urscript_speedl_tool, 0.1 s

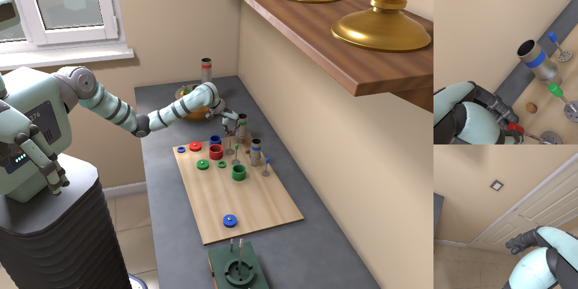R -237 288 311, 0 100 0, 91 0 -42, 81, tips 13 -10 103, 18 89 104, 3 90 105. L 57 797 1099, 0 100 0, -98 0 -18, 8, tips 13 -28 105, 20 -49 106, 6 -48 106. Base. Camera 920, 0 62 79, 100 0 0

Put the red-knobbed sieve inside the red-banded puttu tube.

speedl(in_tool([0.000, 0.000, 0.000, 0.00, 0.00, 0.00]), a=5) # right
rq_move(0) # right
set_thumb([0.000, 0.000, 0.000]) # right
set_index([0.000, 0.000, 0.000]) # right
set_middle([0.000, 0.000, 0.000]) # right
speedl(in_tool([0.002, -0.002, -0.011, 0.00, 0.00, 0.00]), a=5) # left
rq_move(255) # left
set_thumb([0.000, -0.015, -0.007]) # left
set_index([0.001, -0.027, -0.008]) # left
set_middle([0.001, -0.013, -0.005]) # left
set_base([0.000, 0.000, 0.00])
